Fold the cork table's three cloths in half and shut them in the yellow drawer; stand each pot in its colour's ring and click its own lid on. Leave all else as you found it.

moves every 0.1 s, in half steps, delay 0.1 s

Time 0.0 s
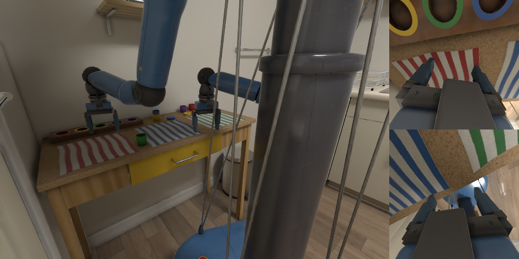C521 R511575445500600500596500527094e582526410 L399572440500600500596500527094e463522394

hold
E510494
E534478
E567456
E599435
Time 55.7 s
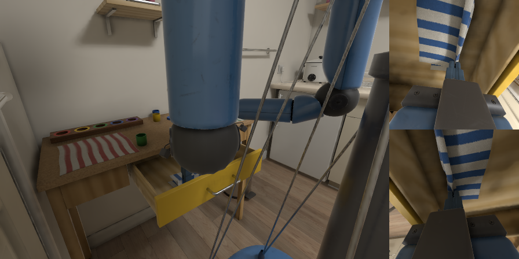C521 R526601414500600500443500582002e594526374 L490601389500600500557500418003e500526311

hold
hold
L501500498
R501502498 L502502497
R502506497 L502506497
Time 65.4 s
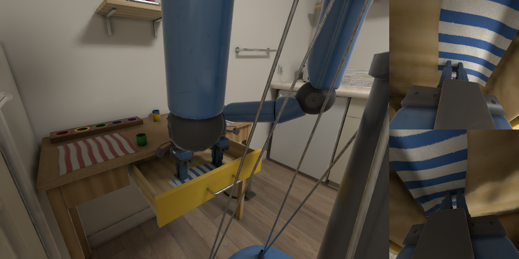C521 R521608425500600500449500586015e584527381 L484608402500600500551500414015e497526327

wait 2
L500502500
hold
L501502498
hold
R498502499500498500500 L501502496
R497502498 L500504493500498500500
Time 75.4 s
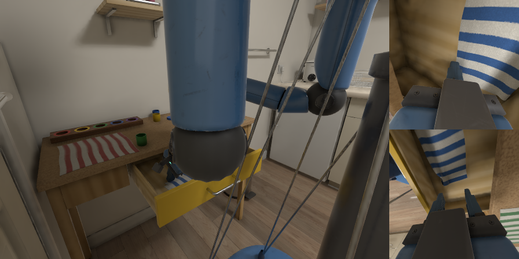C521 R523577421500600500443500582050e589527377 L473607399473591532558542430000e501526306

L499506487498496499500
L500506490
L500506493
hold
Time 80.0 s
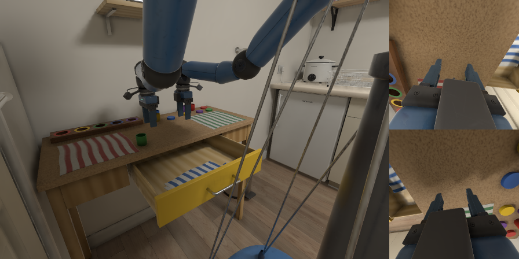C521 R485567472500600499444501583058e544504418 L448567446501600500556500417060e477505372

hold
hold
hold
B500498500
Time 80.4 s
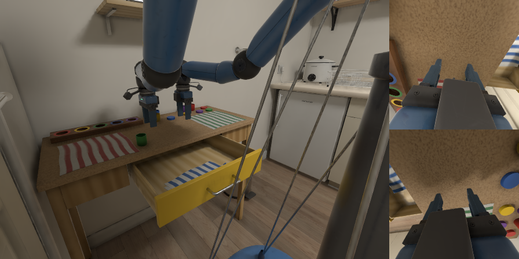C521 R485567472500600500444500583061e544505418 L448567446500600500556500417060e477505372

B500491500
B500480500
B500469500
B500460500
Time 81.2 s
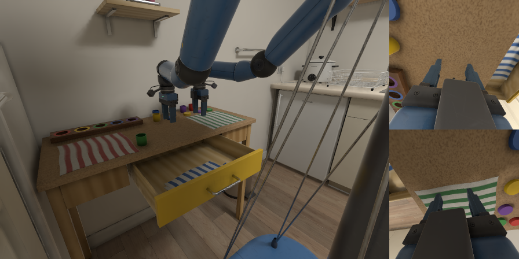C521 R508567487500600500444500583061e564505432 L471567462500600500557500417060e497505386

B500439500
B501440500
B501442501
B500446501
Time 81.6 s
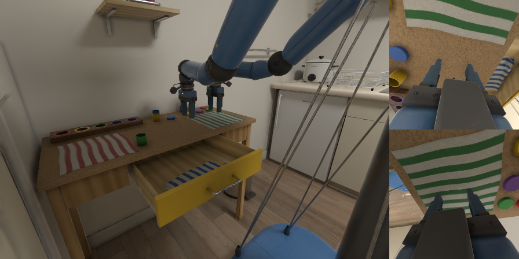C521 R530567503500600499444500583061e586505447 L493567477500600500557500418060e519505401

B500452500
B500459500
B500467500
B500477500
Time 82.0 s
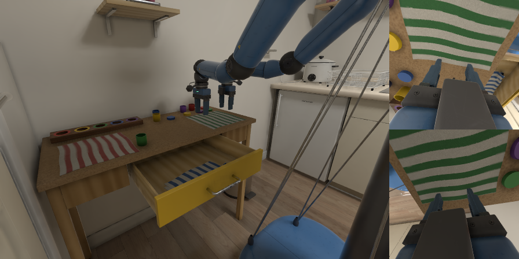C521 R546567515500600499443500582061e604505460 L510567489500600500557500418060e537505414

B500487500
hold
hold
hold
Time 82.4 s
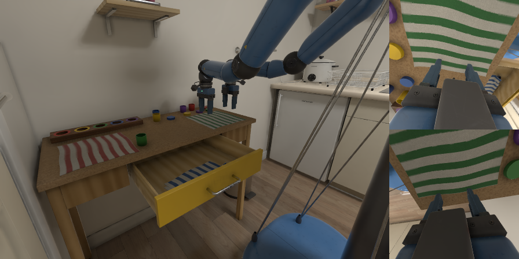C521 R550567517500600499443500582061e609505464 L514567492500600500557500418060e543505417

hold
hold
hold
hold
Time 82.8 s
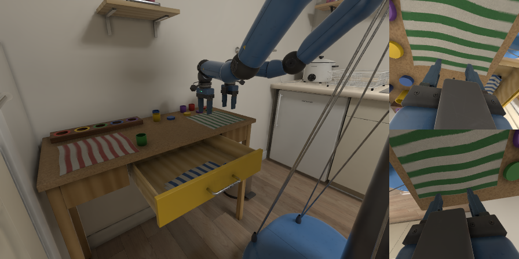C521 R550567517500600500443500582061e609505463 L513567491500600500557500418060e542505417

hold
hold
hold
R500504500 L497504498
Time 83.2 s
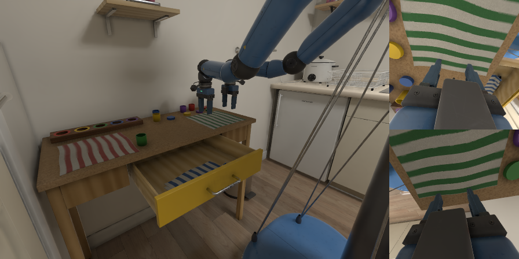C521 R550567517500600500443500582061e609505464 L513567491500600500557500418060e543505417

R500510500 L492510494
R499516502 L485516490
R497520501 L482520487
R497524501 L484524489
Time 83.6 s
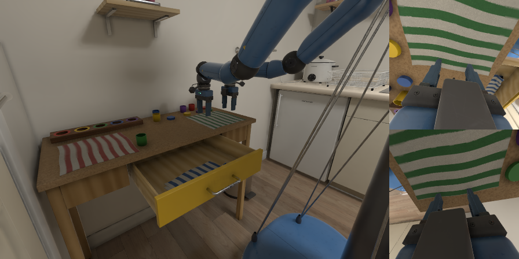C521 R550570517500600499443501582061e609504464 L511570490500600500557500418060e542505417

R500524500 L487526491
R500524500502500501500 L491524492
R500524500 L496522495
R500520500 L498520499
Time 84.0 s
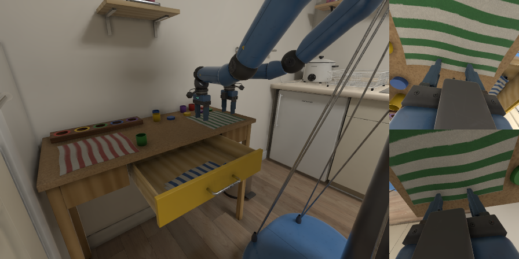C521 R549576517500600500443500582061e608503464 L508576488500600500557500418060e540505416

R500512500 L500514500
R500506500 L500506500
hold
L500498500
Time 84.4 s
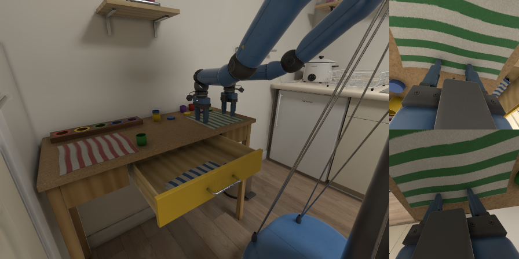C521 R549578517500600500443500582061e608503465 L508578488500600500557500418060e540505416

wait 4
R502500501
hold
hold
hold
R500500500 L500500500
R500504500 L500504500
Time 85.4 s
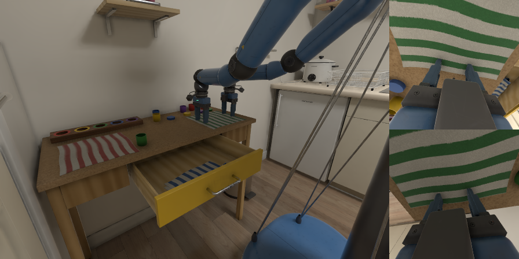C521 R550578518500600500443500582061e608503465 L508578488500600500557500418060e540505416

R501506498 L500504500
R501506498 L500504500
R501508498500500500497 L500504500
L500504500
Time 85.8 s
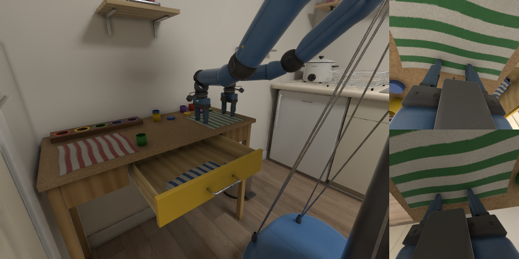C521 R550579518500600500443500582061e608503465 L508579488500600500557500418060e540504417

hold
R501508498500500500496 L500506500
hold
hold
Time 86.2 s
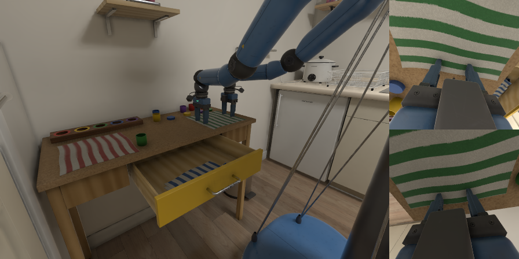C521 R550579518500600500443500582058e607502465 L508579488500600500557500418060e540504417

L500508500
hold
hold
R500508500500500500503
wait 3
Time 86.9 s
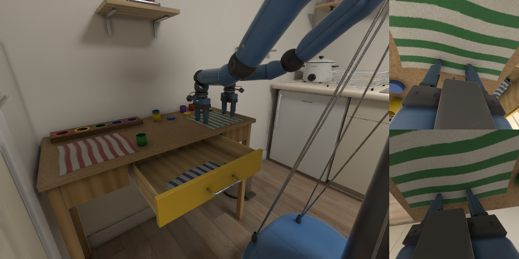C521 R550579518500600501443499582060e607502465 L508579488500600500557500418060e540504417

hold
R500508500500500500493 L500506500500500500493
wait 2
R501508498499500502504 L500508500500500500504
hold
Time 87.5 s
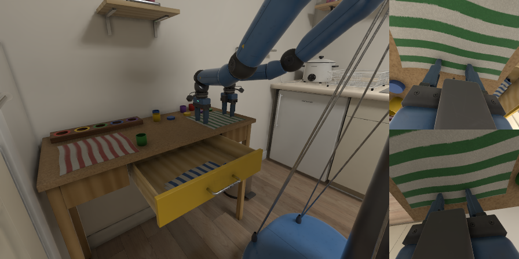C521 R550579518500600501443500582054e607502465 L508579488500600500557500418060e540504417

R500508500
hold
R500510500 L500506500
R500510500500500500495 L500506500500500500494
L500508500
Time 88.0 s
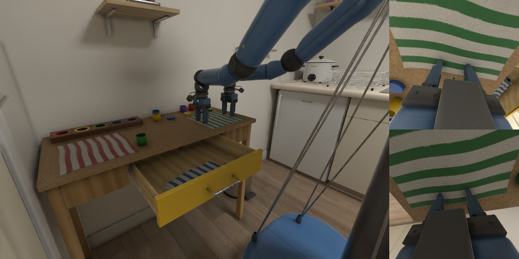C521 R550579518500600500443500582054e607502465 L508579488500600500557500418054e540504417

R500508500
hold
hold
hold
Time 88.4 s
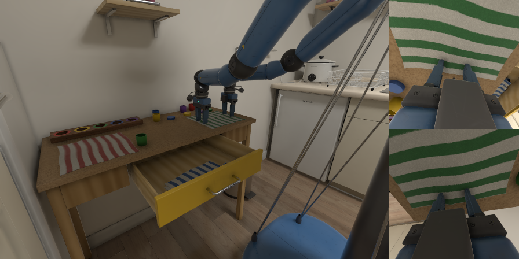C521 R550579518500600500443500582049e607502465 L508579488500600500557500418049e540504417

R500510500500500500494 L500508500501500498495
hold
hold
R500508500
R500508500500500500494 L499508502500500500494
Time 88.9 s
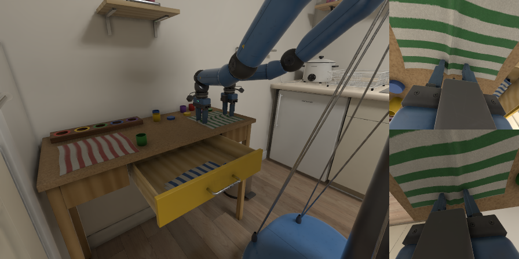C521 R550579517500600500443500582044e607502465 L508579488500600500557500418045e540504417

hold
hold
R500510500
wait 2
R499510502499500502495 L500508500500500500495
hold
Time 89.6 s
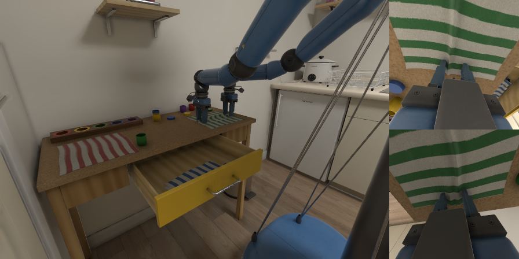C521 R550579517500600501443500582039e607502465 L508579488500600500557500418039e540504417

R500508500 L499508502500500500495
R500508500500500500500
hold
hold
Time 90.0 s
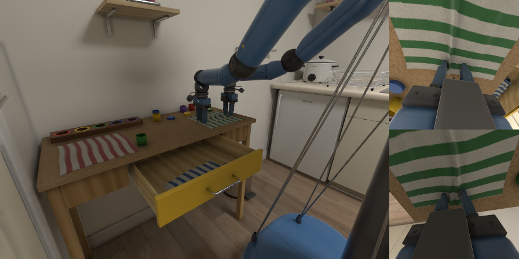C521 R550579517500600500443500582034e607502465 L508579488500600500557500418035e540504417

R500510500500500500494 L500508500500500500494
hold
hold
hold
R499508502500500500494 L499508502501500498495
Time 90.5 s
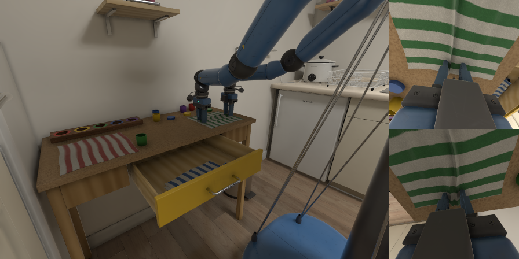C521 R550579517500600501443500582029e607502465 L508579488499600500557500418029e540504417

hold
hold
L498510499
R502510501499500502495 L498510499500500500494
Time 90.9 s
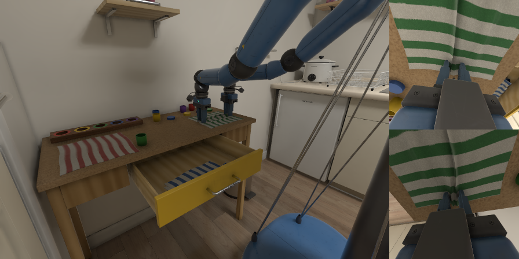C521 R550579517500600501443500582024e607502465 L508579488500600500557500418025e540504417

hold
hold
hold
R502508501498500499494 L499510502500500500494
hold
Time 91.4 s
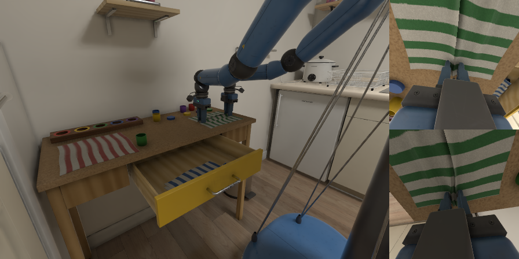C521 R550579517499600500443499582019e607502465 L508579488500600500557500418020e540504417

R499508502500500500500
hold
R500508500500500500493 L498508499500500500493
R500508500500500500493 L499508502500500500493
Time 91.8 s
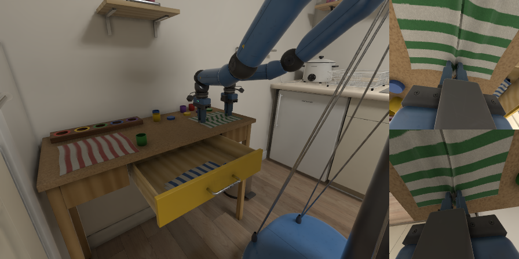C521 R550579517500600500443500582014e607502465 L508579488500600500557500418014e540504417

R500510500500500500495 L499510502500500500495
hold
R500508500
L500508500
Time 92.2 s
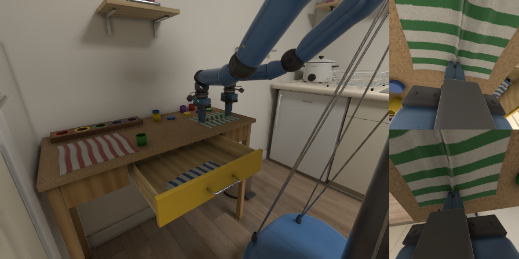C521 R550579517500600501443499582005e607502465 L508579488499600500557500418005e540504417

hold
hold
L500510500
hold
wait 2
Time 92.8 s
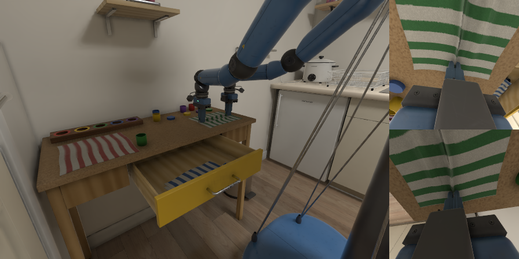C521 R550579517500600501443499582003e607502465 L508579488499600500557501418003e540504417

R500502500 L498502499
R500492500 L498492499
R502478501 L500478500
R503466499 L500466500
R502462497498500499500 L501462498
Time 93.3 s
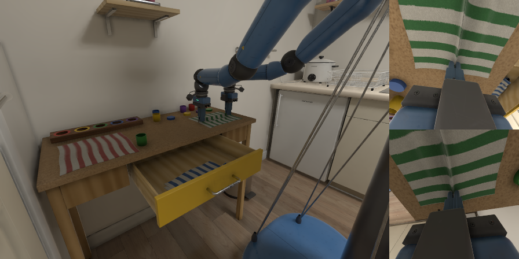C521 R549577518500600500443500582003e608504464 L508577488500600500557500418003e541505416

R501464498 L501462498498500499500
R500464500 L500464500
R500466500 L499464502
R500466500 L500466500
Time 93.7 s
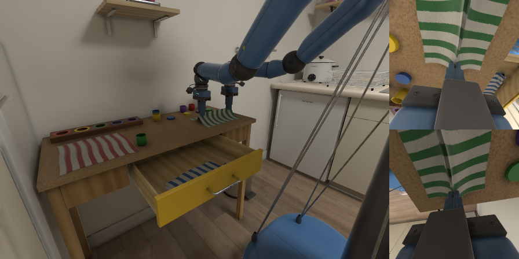C521 R550569517500600500443500582003e609504464 L508569488500600500557500418003e541505415

R501464498 L500464500
R502462497 L501464498502500501500
R502464497502500501500 L502464497
R502464497503500502500 L503464495503500502500
